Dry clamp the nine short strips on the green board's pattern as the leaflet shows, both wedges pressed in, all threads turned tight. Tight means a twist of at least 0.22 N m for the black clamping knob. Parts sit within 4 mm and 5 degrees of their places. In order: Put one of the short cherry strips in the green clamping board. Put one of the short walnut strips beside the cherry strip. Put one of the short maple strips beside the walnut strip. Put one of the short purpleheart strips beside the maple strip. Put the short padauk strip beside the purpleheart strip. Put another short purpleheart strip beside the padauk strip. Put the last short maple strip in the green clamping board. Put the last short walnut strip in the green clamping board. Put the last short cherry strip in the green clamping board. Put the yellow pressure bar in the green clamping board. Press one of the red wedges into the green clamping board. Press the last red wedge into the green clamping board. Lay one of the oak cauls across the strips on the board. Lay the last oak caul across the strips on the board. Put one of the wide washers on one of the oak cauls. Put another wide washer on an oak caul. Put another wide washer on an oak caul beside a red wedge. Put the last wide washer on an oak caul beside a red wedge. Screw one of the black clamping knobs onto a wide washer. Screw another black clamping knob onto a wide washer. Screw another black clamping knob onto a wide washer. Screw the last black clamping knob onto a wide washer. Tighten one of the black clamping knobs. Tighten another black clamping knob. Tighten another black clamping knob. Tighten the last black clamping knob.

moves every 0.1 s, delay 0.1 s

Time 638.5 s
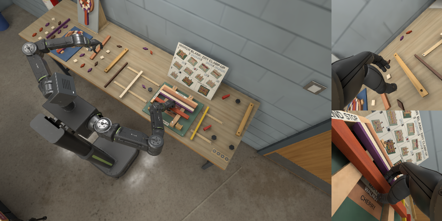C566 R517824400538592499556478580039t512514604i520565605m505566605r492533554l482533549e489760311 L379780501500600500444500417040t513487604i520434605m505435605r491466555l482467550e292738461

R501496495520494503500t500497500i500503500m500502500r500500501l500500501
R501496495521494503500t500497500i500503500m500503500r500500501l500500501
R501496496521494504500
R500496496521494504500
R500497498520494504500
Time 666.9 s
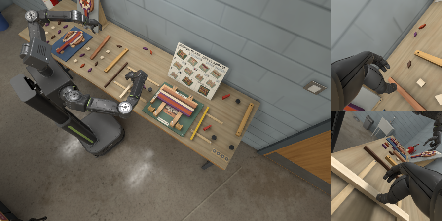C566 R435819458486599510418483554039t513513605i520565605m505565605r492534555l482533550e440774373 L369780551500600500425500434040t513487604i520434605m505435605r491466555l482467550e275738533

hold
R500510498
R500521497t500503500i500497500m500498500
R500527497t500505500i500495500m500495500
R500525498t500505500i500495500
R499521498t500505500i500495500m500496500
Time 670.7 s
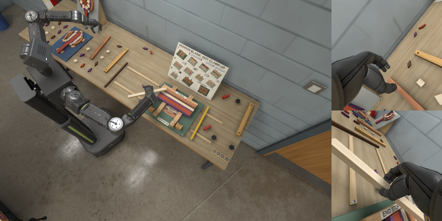C566 R473813425497598520479480596015t513527604i520554605m505554605r491535547l482535543e431765343 L369780550500600500425500434040t513487604i520434605m505435605r491466555l482467550e275738533

R537493466500524499500
R537492466501524499500
R537492466501524500500
R538492466501524500500
R538493467500524500500
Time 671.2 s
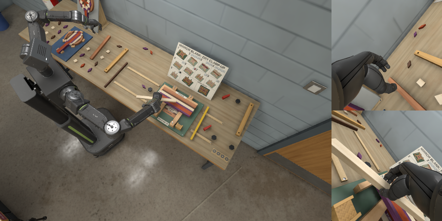C566 R490810411504598521514479597015t513527604i520554605m505554605r491535547l482535543e428762337 L369780550500600500425500434040t513487604i520434605m505435605r491466555l482467550e275738533

R538493467500523499500
R537492467500523499500
R537492467501523499500
R535492469501523499500
R524495478500516499500e503497502
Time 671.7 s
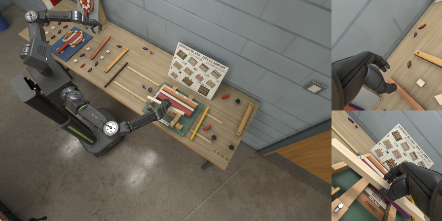C566 R507807396511598519546478586015t513527604i520554605m505554605r491535547l482535543e427760335 L369780550500600500425500434040t513487604i520434605m505435605r491466555l482467550e275738533

hold
R502498497
R499498500500501500500
hold
hold
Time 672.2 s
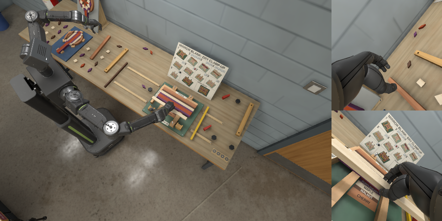C566 R512806392513598518555478580015t513527604i520554605m505554605r491535547l482535543e427760336 L369780550500600500425500434040t513487604i520434605m505435605r491466555l482467550e275738533

R501515500498499501500
R502530501496498502500
R502540501
R501538501498499502500
R499531500
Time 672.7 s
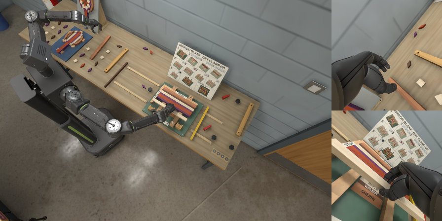C566 R513816392510598515555482582015t513527604i520554605m505554605r491535547l482535543e429762339 L369780550500600500425500434040t513487604i520434605m505435605r491466555l482467550e275738533

R497523501
R495513501
R495507502t501514495i499493498m500494498r500501500
Rt500505498i500498499m500498499
Rt500499500i500501500m500501500r500499500
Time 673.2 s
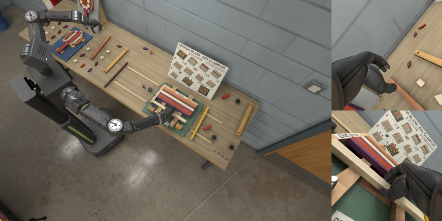C566 R512824393510598515555482582016t513526604i519555605m505554605r491536547l482535543e430766341 L369780550500600500425500434040t513487604i520434605m505435605r491466555l482467550e275738533

Rt500499500i500501500m500501500r500499500
Rt501498500i500502500m500502500
R498499500t501498500i500502500m500502500
Rt501497500i500503500m500503500
Rt500497500i500502500m500501500r500500501l500499501
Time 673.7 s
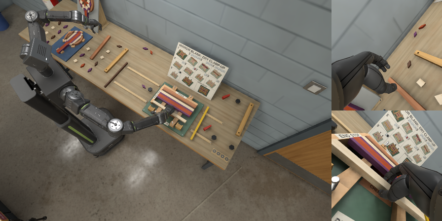C566 R512825393509598515555483582021t513523604i520557605m505557605r491535547l482535543e430766341 L369780550500600500425500434040t513487604i520434605m505435605r491466555l482467550e275738533

R499499500501500499500t499496500i500502500m500502500
R499497499506500496500t499495500i500504500m500504500r500499505l500498504
R498496499511500492500i500502500m500503500r500499503
R498495498515500489500t500494500i500505500m500506500r500500502l501498503
R498495497517501489500r500501503l501499502
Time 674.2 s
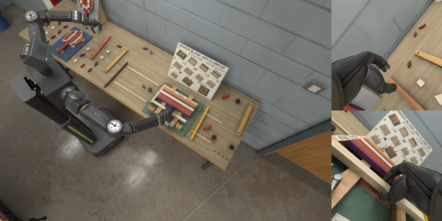C566 R512824393517595525553470580033t513517604i520562605m506563605r491534551l482533547e428766338 L369780550500600500425500434040t513487604i520434605m505435605r491466555l482467550e275738533

R499495499517501489500
R500496501516501490500l501500501
R504497505511501492500r500500502l500500501e494528501
R508499510e498529509
R511499515e504524516
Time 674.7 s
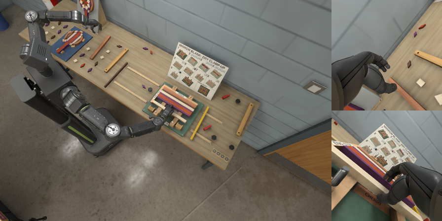C566 R513822395528586542548449571040t513513604i520565605m506566605r492534555l482532549e425771336 L369780550500600500425500434040t513487604i520434605m505435605r491466555l482467550e275738533

R512499519r500499501l500501501e508519520
R510499517e509515519
R507499513
R504499507
R501499503
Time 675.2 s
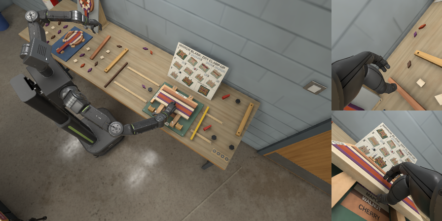C566 R518822401529586543548449571040t513513604i520565605m506566605r492534556l482533550e427779342 L369780550500600500425500434040t513487604i520434605m505435605r491466555l482467550e275738533

hold
Rt500501501
hold
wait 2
R495499495t500502500
R493496491
